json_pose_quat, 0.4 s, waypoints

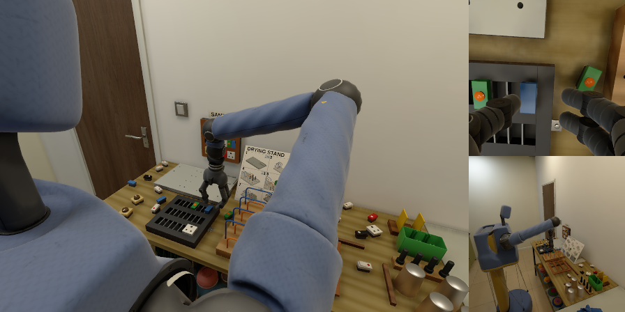R 697 120 92, -2 4 -100, 0 -100 -4, 46, tips 0 -43 182, 15 26 178, -15 26 178. Base. Camera -19 -268 738, 82 34 -45, 39 -92 2
{"arm": {"position": [0.697, 0.120, 0.092], "rotation": [0.018, -1.000, 0.000, 0.009], "gripper": 0.046, "thumb": [0.000, -0.043, 0.182], "index": [0.015, 0.026, 0.178], "middle": [-0.015, 0.026, 0.178]}, "base": [0.000, 0.000, 0.000]}

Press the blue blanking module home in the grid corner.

{"arm": {"position": [0.691, 0.117, 0.098], "rotation": [0.014, -1.000, 0.002, 0.007], "gripper": 0.031, "thumb": [0.000, -0.028, 0.177], "middle": [-0.015, 0.025, 0.179]}}
